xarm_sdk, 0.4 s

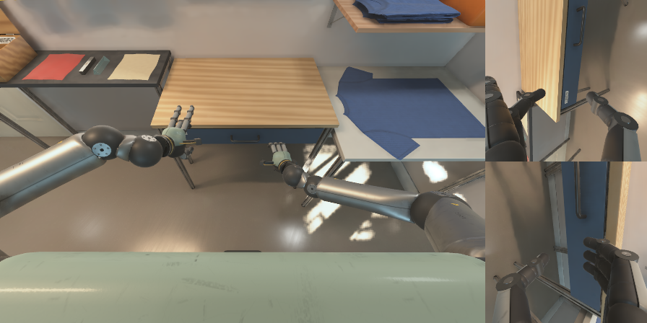R 614 -146 747, 81 14 -58, 58 1 81, 54, tips 0 -37 145, 23 35 146, 0 36 146, -23 35 146. L 549 193 940, 73 -17 -66, -67 -1 -74, 65, tips 0 42 145, 23 -102 129, 0 -41 146, -23 -103 129. Base. Head 0 57. Camera 124 1 1450, 54 0 -84, 0 -100 0
right.set_servo_cartesian([614.5, -145.5, 746.9, 125.3, -4.3, 96.9])
right.set_gripper_position(367)
right.move_thumb(0.0, -36.6, 144.6)
right.move_index(23.0, 35.4, 146.3)
right.move_middle(0.0, 35.5, 146.3)
right.move_ring(-23.0, 35.3, 146.4)
left.set_servo_cartesian([548.7, 192.7, 939.6, -131.7, -7.0, -97.3])
left.set_gripper_position(440)
left.move_thumb(0.0, 42.0, 145.2)
left.move_index(23.0, -102.4, 129.5)
left.move_middle(0.0, -40.9, 146.4)
left.move_ring(-23.0, -102.6, 129.2)
base.move(0.0, 0.0, 0.0)
head.move(0.1, 57.4)

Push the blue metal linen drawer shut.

right.set_servo_cartesian([596.3, -157.3, 762.8, 125.3, -4.3, 97.4])
right.set_gripper_position(441)
right.move_thumb(0.0, -43.4, 144.6)
right.move_index(23.0, 42.2, 146.3)
right.move_middle(0.0, 42.4, 146.3)
right.move_ring(-23.0, 42.2, 146.4)
left.set_servo_cartesian([546.3, 195.2, 937.2, -131.2, -6.9, -97.4])
left.set_gripper_position(513)
left.move_thumb(0.0, 48.7, 145.2)
left.move_index(23.0, -101.8, 129.1)
left.move_middle(0.0, -47.6, 146.4)
left.move_ring(-23.0, -103.1, 129.1)
base.move(0.2, -0.1, 0.0)
head.move(0.1, 57.3)
